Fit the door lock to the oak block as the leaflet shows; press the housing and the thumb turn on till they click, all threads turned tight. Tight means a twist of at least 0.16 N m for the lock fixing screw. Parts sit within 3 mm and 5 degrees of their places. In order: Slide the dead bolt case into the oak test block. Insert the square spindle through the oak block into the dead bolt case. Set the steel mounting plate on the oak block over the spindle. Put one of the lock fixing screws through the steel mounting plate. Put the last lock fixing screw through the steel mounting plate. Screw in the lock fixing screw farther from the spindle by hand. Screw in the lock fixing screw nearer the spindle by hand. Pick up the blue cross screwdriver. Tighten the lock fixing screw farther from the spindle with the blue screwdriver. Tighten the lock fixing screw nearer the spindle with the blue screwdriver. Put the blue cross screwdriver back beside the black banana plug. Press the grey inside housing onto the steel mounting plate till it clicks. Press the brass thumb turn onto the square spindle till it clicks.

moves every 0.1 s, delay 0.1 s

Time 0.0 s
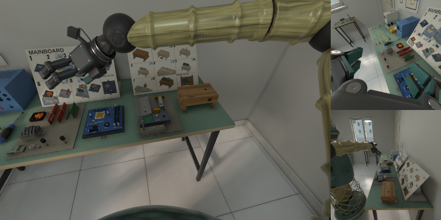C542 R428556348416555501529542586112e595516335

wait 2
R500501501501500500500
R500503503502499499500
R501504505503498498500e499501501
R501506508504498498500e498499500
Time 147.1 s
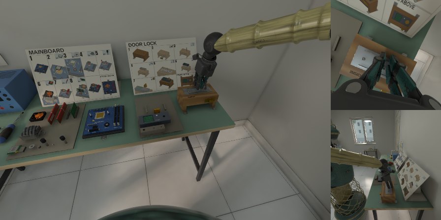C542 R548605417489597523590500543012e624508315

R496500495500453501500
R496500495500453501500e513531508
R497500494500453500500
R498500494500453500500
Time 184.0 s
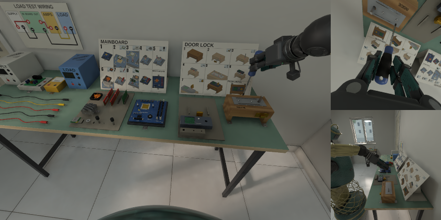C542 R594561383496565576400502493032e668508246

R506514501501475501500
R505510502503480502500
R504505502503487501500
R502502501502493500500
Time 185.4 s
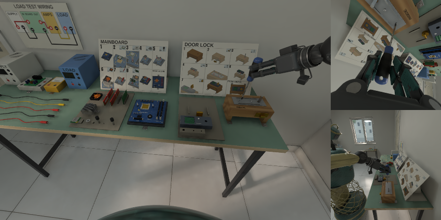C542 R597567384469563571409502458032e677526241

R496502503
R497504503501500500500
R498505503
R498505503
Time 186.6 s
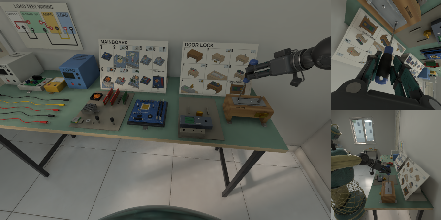C542 R595571387469562572409503458032e677525244

R500505501499500500500
hold
hold
R499504501499504500500
R498503500499509500500e495490504
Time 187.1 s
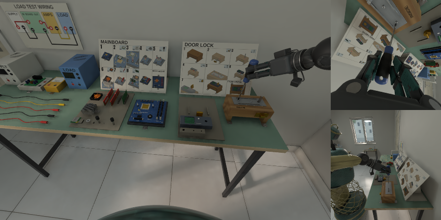C542 R595571387468561572409502458032e677525244

R496503500499516499500e495493510
R495503499499521500500e493491515
R496503499499525500500e488482519
R496503500498526501500e482474524
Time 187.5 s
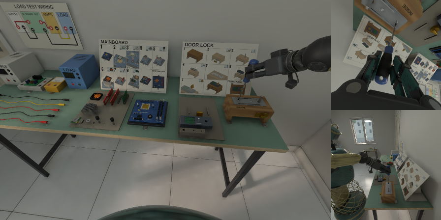C542 R594570386485561578402503478032e675522246

R495502501499523501500e480473525
R496501501500519500500e481477523
R497501500500513501500e486486517
R497501501500508501500
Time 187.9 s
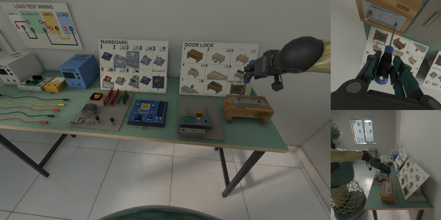C542 R593571386511562578401503512032e667512256

R498501500500504501500
hold
R499501500
hold
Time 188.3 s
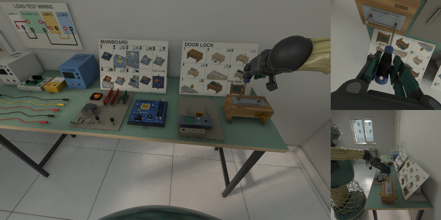C542 R592571386517562577402503520032e665509259

hold
R498502500500504501500
R498502500500509501500
R496502501500515501500
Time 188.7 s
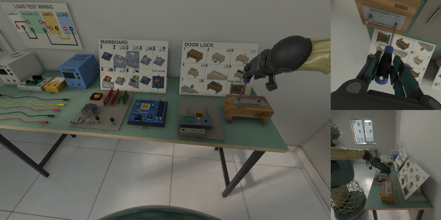C542 R592571386519562576402503522032e664508260

R496502501499521501500
R496502502500525500500e466475535
R496502502500526500500e464477537
R497502502500523501500e466482532
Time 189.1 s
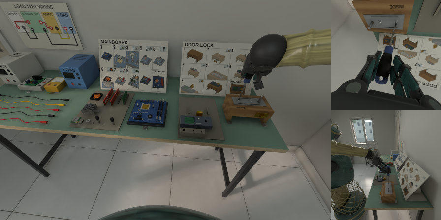C542 R591571387539562568413502548032e653499271

R497502502500520501500
R498502501500514501500
R498502501500509501500
hold
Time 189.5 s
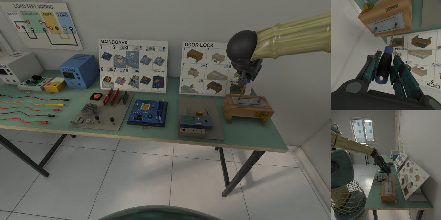C542 R590571387557562554429503571032e641492281

hold
hold
R500502501500504501500
R500502502500507501500
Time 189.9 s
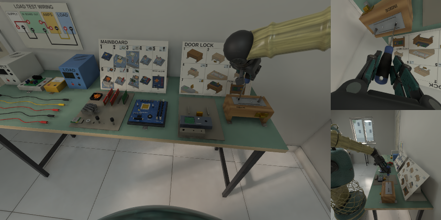C542 R590571387559561553432503573032e639491283

R499502502500510501500
R499502502500514501500
R499502502500517501500
R499503503500518500500e481500521
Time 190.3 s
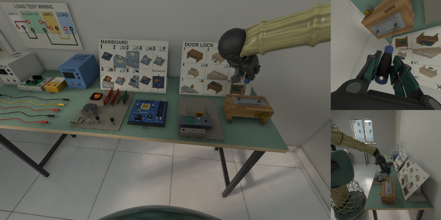C542 R590571388565562544442502581032e634489287

R499503502500516500500
R500503502501513500500
R500503501501509501500
R500503501500506501500
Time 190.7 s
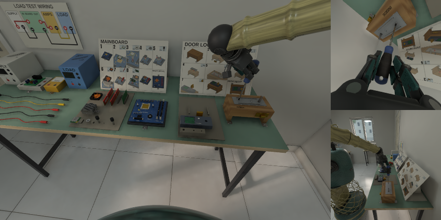C542 R589571389573562529461503592032e626489295

R500503501500504501500
hold
hold
hold
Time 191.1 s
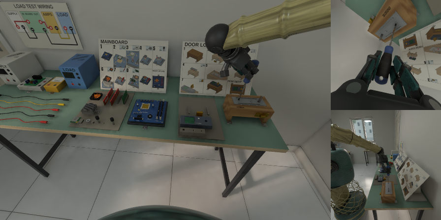C542 R589571389574562526465503594032e624489296

R501502501500504501500
R500502501500507501500
R500502502500511501500
R500502502501515501500
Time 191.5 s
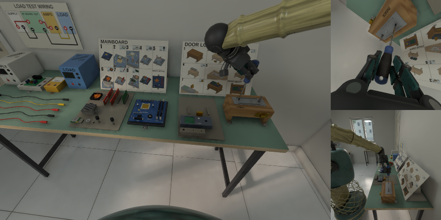C542 R589571389575562523469503595032e623489297

R500503502501517500500e478496514
R500503502501518500500e469489513
R500503502500516500500e467487510
R501503502500514500500e469489507
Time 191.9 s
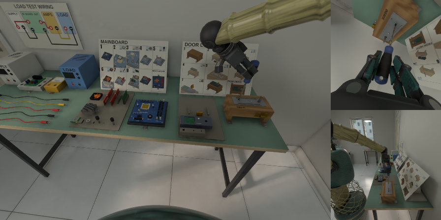C542 R589571390578562507490502599032e614487302

R501503501500510500500
R500503501500507501500
hold
hold
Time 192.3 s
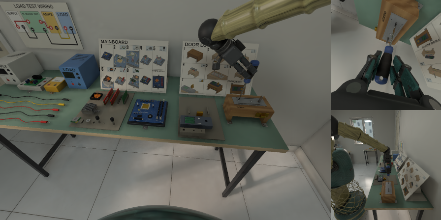C542 R589571391579562496503503600032e606484305

hold
hold
R501502500
R500501500500500500500
R500499500500498500500
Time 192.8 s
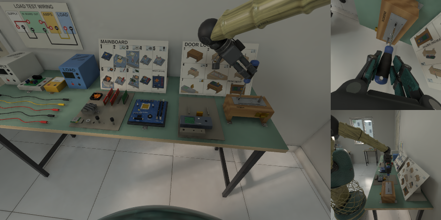C542 R589571391579562495504503600032e606484305

R500496499500497500500
R500492499500495500500
R501490497500490499500
R504492496500484500500
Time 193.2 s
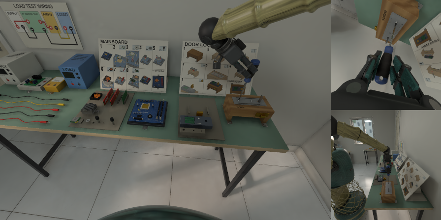C542 R589569391579562499499503600032e606483303

R509495494500476500500
R512497492500468501500
R513499491500464501500
R513499491500463501500
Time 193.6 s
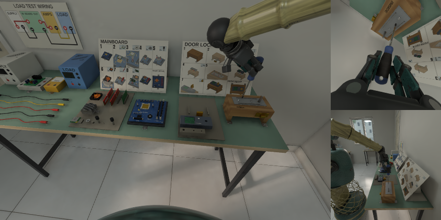C542 R592567388575561526465503594032e618480290

R514500492500464501500
R514500493500465501500
R515500494500465500500e556526443
R515499494500465500500e553533442
